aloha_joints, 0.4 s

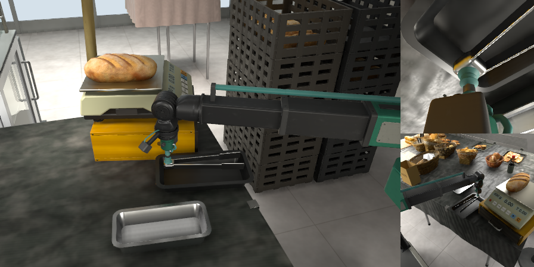R joints -73 90 190 190 0 -90 105, 298 823 72, 0 0 -100, -52 -85 0, 0. Torso joints 563. Camera -577 870 745, 83 -14 -55, -16 -99 1
[-1.278, 1.573, 0.190, 0.190, -0.003, -1.573, 1.825, 0.00, 0.563]

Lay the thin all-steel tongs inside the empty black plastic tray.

[-1.278, 1.537, 0.190, 0.190, -0.003, -1.539, 1.825, 0.00, 0.563]
